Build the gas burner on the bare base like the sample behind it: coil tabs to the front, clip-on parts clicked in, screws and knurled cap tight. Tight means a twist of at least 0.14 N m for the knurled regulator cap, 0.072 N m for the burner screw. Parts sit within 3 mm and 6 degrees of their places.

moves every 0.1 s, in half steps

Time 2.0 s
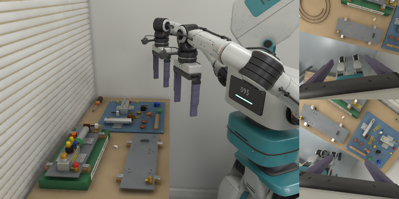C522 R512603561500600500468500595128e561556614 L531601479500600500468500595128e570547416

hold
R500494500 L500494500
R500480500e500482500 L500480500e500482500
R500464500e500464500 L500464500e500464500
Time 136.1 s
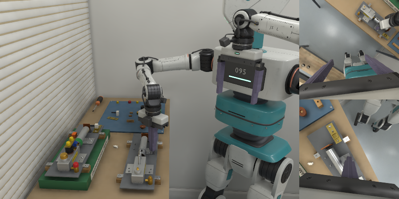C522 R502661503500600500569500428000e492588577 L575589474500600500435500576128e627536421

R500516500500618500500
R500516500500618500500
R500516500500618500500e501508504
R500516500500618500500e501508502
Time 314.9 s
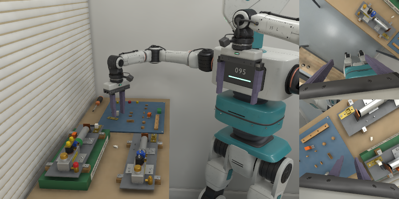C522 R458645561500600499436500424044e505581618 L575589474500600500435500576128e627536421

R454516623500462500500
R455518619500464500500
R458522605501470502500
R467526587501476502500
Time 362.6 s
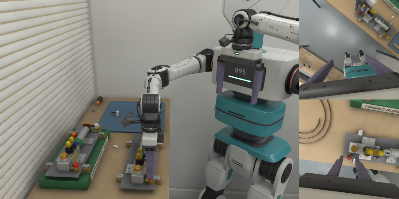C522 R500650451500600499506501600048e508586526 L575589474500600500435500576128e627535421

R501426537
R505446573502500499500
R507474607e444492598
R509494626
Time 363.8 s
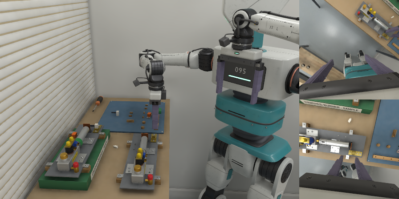C522 R505642527499600499506501600048e495583598 L575589474500600500435500576128e627535421

R511512636
R511508634
R511508634
R511508634
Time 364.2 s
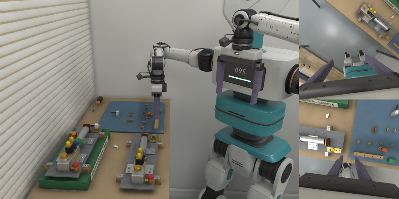C522 R507644556500600499506501600048e513579628 L575589474500600500435500576128e627535421

R511510636
R511510636e652466588
R511510634e658472569
R509514634e654476545
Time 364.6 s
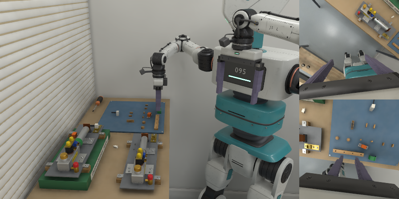C522 R510647585500600499506501600048e546571648 L575589474500600500435500576128e627535421

R509518634
R508518621502498500500
R508520603
R507524576
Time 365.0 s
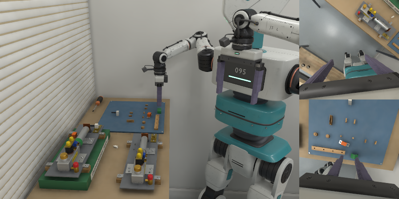C522 R512651610500600499506501600048e571567650 L575589474500600500435500576128e627535421

R502526550e523504497
R500524525
R500520508
R500514502
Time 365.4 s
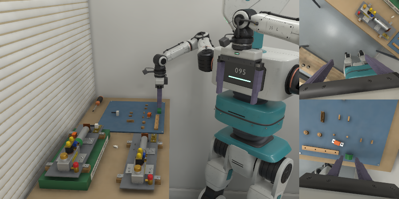C522 R512656614500600500505500600048e575567650 L575589474500600500435500576128e627536421

R498508500
R500504500
hold
hold
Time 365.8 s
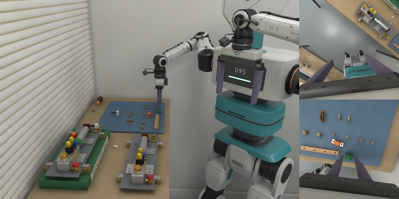C522 R512657614500600500505500600048e574567650 L575589474500600500435500576128e627536421

R500510500
R500522500
R500530500
R500532500
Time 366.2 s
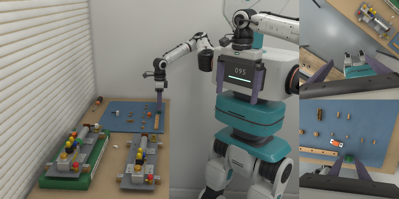C522 R512662614500600500505500600048e573568651 L575589474500600500435500576128e627536421

R500526498
R500520500e492510500
R500514500e498510501
R500510500
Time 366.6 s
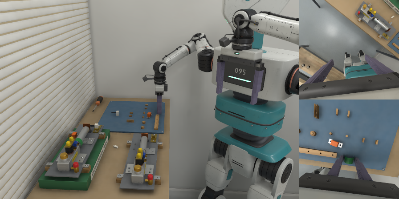C522 R512666614500600500505500600048e571569651 L575589474500600500435500576128e627536421

hold
hold
hold
R500500500500502500460
R500500500500502500460
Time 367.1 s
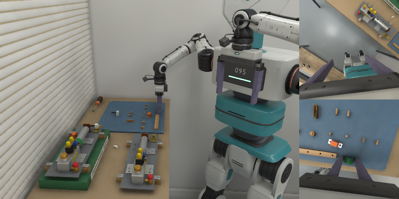C522 R512666614500600500506500600048e571570651 L575589474500600500435500576128e627535421

R500500500500500500460
hold
R500500500500500500460
R500500500500500500490
R500500500500500500490
R500500500500500500490
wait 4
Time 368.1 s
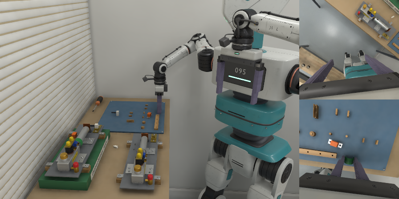C522 R512666614500600500506500600036e571570651 L575589474500600500435500576128e627535421

R501478496500498500500
R499458487500494500500
R492452457500484500500
R486458421500476498500e446508503
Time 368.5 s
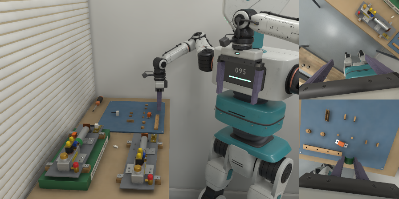C522 R511658608500600500498500600036e570568651 L575589474500600500435500576128e627535421

R480468393500466498500e408518498
R478476377500458500500e382520488
R477480371498454500500e361524469
R478482369498452500500e358528456
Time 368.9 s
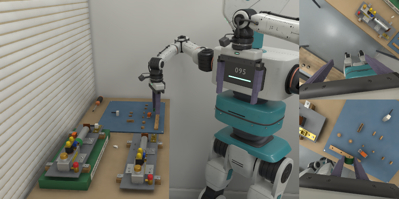C522 R506652581500600501467499594036e545572648 L575589474500600500435500576128e627535421

R478486369498450500500
R478488369498450500500
R476486369498448500500
R478488369500448502500
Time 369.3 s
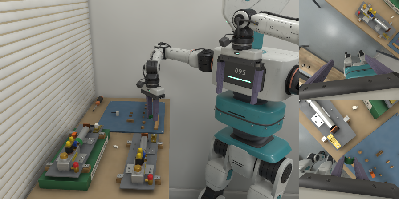C522 R501649553501600501434500575036e515579630 L575589474500600500435500576128e627536421

R478488369500448502500e401516382
R478486369498448500500
R476486369498448500500
R478490369498450501500
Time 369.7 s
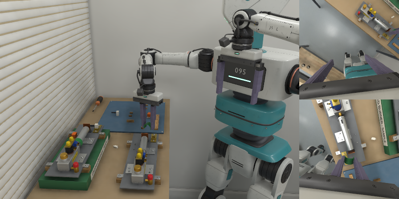C522 R496647525501600501410501544036e497582603 L575589474500600500435500576128e627535421

R478494369498454501500
R477496371498456501500
R480502384498462501500e488496388
R482508405498472501500
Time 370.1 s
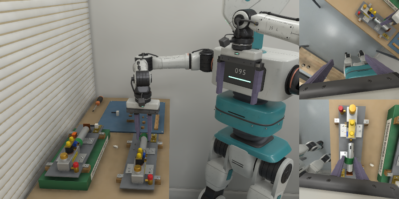C522 R492647499501600501401501515036e491583576 L575589474500600500435500576128e627536421

R487516433498480501500
R492524457498486501500
R494526480
R498520493
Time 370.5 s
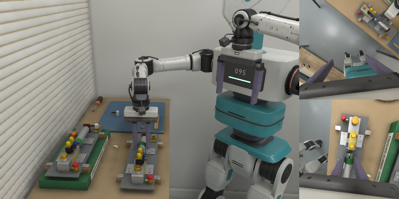C522 R491651490500600500400500506036e492584566 L575589474500600500435500576128e627536421

R500512500
R500508502500500500500
hold
hold
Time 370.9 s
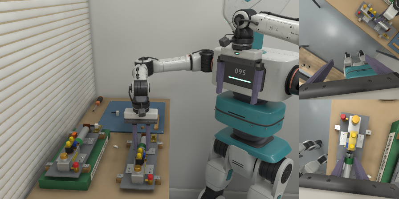C522 R491652491500600500400500506036e492585566 L575589474500600500435500576128e627536421

hold
R500504500
R500508500
R500510500
R500508500
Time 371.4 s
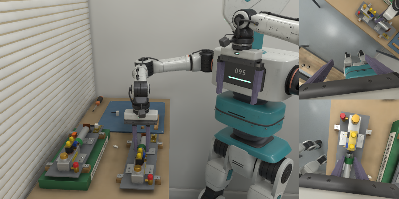C522 R491654491500600500400500506036e492586566 L575589474500600500435500576128e627536421

R500508500
R500510500
R500518500500498500500
R500522500
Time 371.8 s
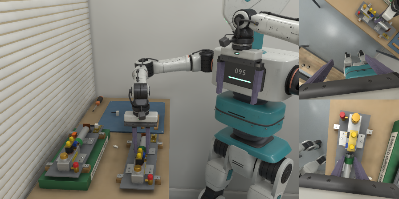C522 R490656491500600500400500506036e492587566 L575589474500600500435500576128e627536421

R500518500
R500510500
hold
hold
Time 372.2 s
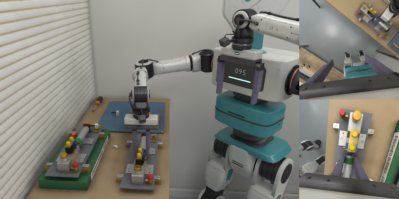C522 R491659491500600500400500506036e492588566 L575589474500600500435500576128e627536421

R500508502
R500516502
R500524502
R500532502
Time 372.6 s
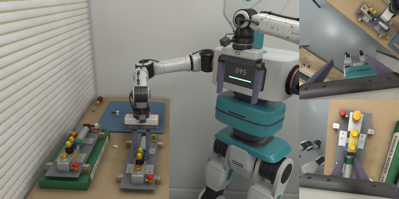C522 R491659490500600499400500506036e492589566 L576589474500600500435500576128e627536421

R500538502
R500542502
hold
R500540502
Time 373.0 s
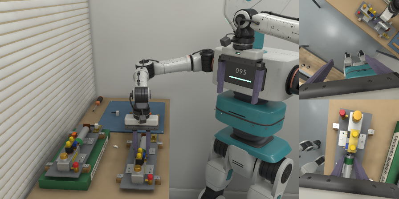C522 R491659490499600499400500506036e492589566 L576589475500600500435500576128e627536421

R499526504
R500514502
R500504502
R500496502
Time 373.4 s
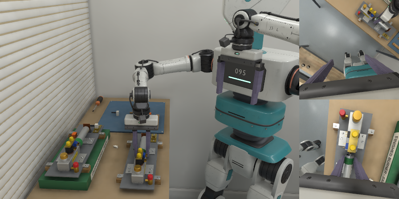C522 R491659490500600499400500506036e492589566 L575589474500600500435500576128e627536421

R500494502
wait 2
R500494502502500500510
R500494502502500500508
hold
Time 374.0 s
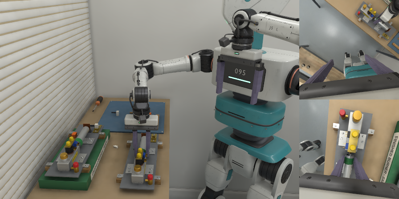C522 R491659490500600499400500506039e492589566 L575589474500600500435500576128e627536421

hold
hold
hold
hold
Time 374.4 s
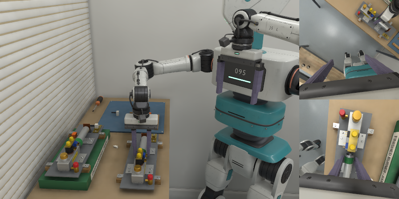C522 R490659491500600500400500506044e492589566 L575589474500600500435500576128e627536421

hold
R500478500
R497458505500502500500
R488450532500512500500e496474534
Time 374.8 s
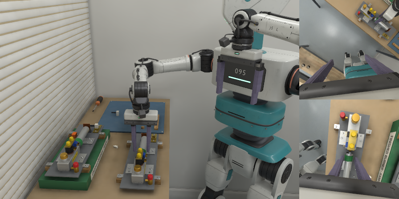C522 R490653492499600500400499507044e492587566 L575589474500600500435500576128e627536421

R478454565500524500500e495470563
R469468593500534498500
R461484612500540498500
R459492620500546500500
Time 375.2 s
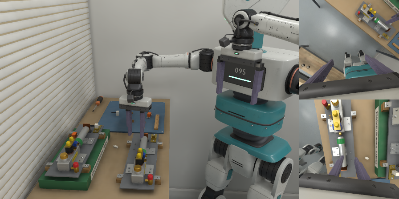C522 R483647513500600500406500533044e492583585 L575589474500600500435500576128e627536421

R459496622500550500500
R459498622500550498500
R459500620502552499500
R459502620502554500500
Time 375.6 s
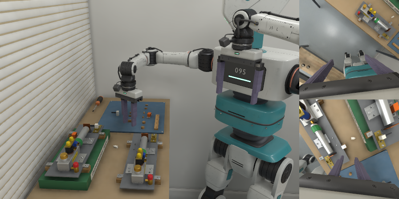C522 R474646539500600500426500567044e499582608 L575589474500600500435500576128e627536421

R459502620502554500500
R459502622500554500500
R459502622500554500500
R457502619502552500500
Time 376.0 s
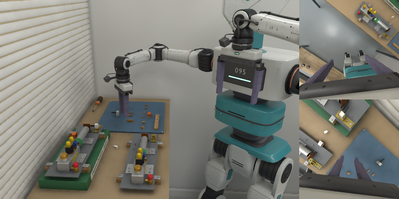C522 R465647566500600499459501591044e510580624 L575589474500600500435500576128e627536421

R457504619502550499500
R459508620500548500500
R459510618500546500500
R465514605502538500500
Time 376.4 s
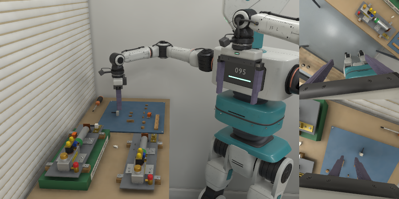C522 R456648591500600499493501600044e518578632 L575589474500600500435500576128e627536421

R469518585502530500500
R479524561502520500500
R487528538502514500500
R494526517
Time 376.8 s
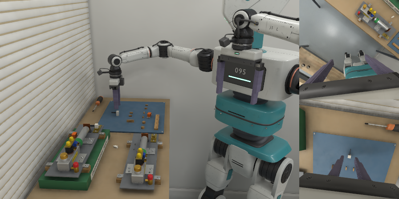C522 R452654603501600500508500600044e519577634 L575589474500600500435500576128e627535421

R499520504
R500512500500500502500
R500506498
hold
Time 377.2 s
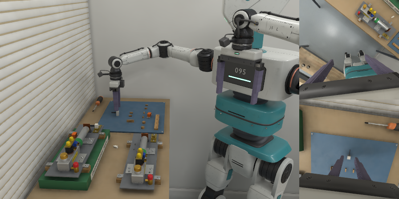C522 R452656603500600500508500600044e519577634 L575589474500600500435500576128e627535421

hold
hold
R500514500500500500481
R500526498
R500530498
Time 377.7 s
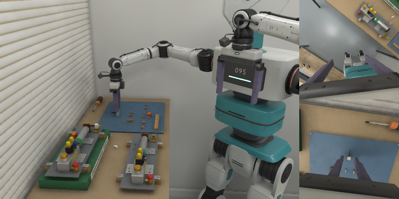C522 R452659603500600500508500600044e519577633 L575589474500600500435500576128e627535421

R500524500500502500500
R500518500
R500512500
hold
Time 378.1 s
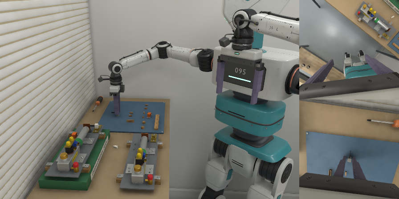C522 R452663603500600500509500600025e518578633 L575589474500600500435500576128e627535421

hold
hold
hold
R500500500500500500475
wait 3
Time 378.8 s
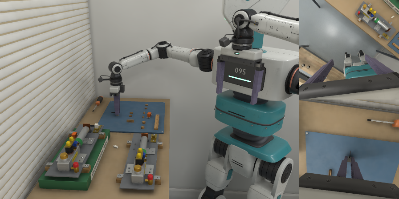C522 R452663603500600500509500600013e518578633 L575589474500600500435500576128e627535421

hold
hold
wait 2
R506482493
R513464480
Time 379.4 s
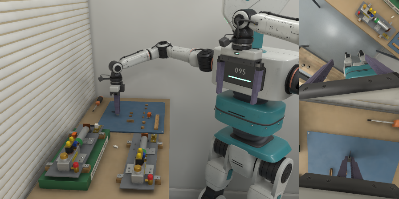C522 R452661602500600500509500600013e519578633 L575589474500600500435500576128e627535421

R531458458
R547462433
R560468414500498500500
R568472403
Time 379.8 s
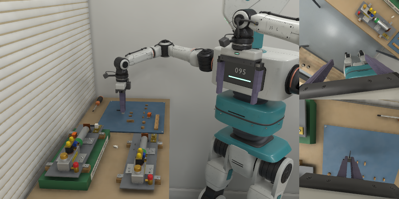C522 R463653586499600500508500600013e520576635 L575589474500600500435500576128e627535421

R571476400
R572480398499498498500
R572482398
R572482398
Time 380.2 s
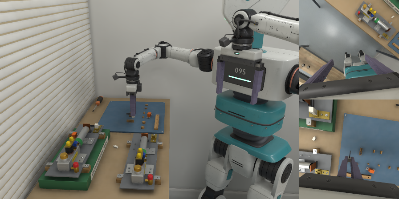C522 R479648564499600500507500600013e516578631 L575589474500600500435500576128e627535421

R572482398
R570482397
R572486398500498498500e442516426
R569492399
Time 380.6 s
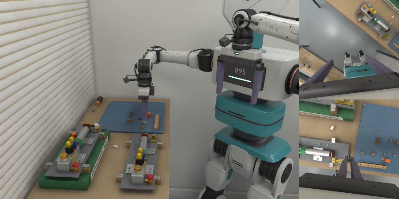C522 R494645542500600501506499600013e505582619 L575589474500600500435500576128e627535421

R560504412
R550518430
R530532460
R512538484
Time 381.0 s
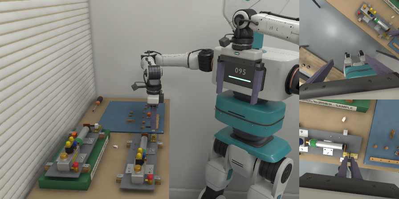C522 R503650530500600501506499600013e497586604 L575589474500600500435500576128e627535421

R503532497
R500522500
R500512500
R498506500
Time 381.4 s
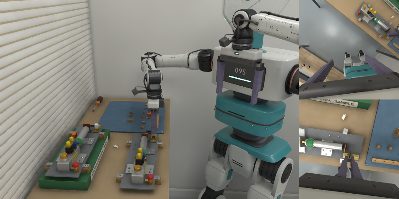C522 R503654530500600501506499600013e498588604 L575589474500600500435500576128e627535421

hold
hold
hold
R500504500
R499510498
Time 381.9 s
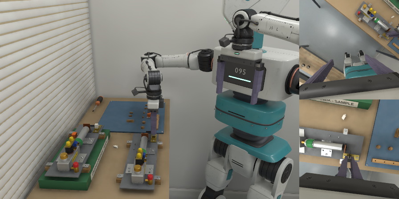C522 R503655529500600501506499600013e498588604 L575589474500600500435500576128e627536421

R499510498
R500508500
R500508500
R500510500
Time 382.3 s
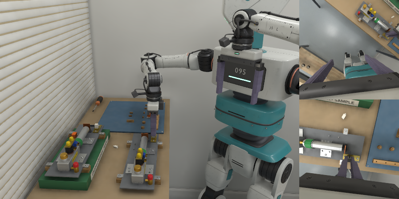C522 R503657529500600501506499600013e498589604 L575589474500600500435500576128e627536421

R500510500
R500510500498500500500
R500508500
hold
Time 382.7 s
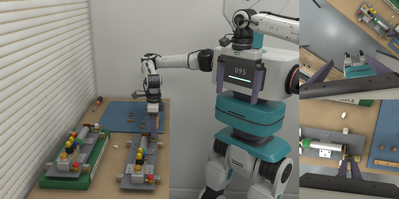C522 R503658529500600500506500600013e498589604 L575589474500600500435500576128e627536421

R500502500
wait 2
R500508500
R500514500
R500520500
R500526500
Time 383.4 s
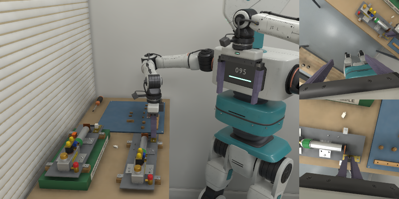C522 R503659529500600500506500600013e498589604 L576589474500600500435500576128e627535421

R498528500
R498532500
R498534500
R498532500
R498524500
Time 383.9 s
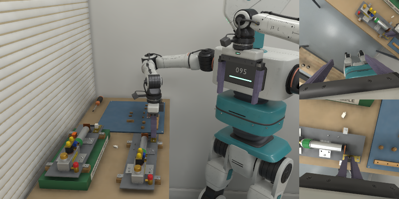C522 R503659529500600500506500600013e498589604 L576589474500600500435500576128e627536421

R500514500
R500504500
R498498500
R498496500
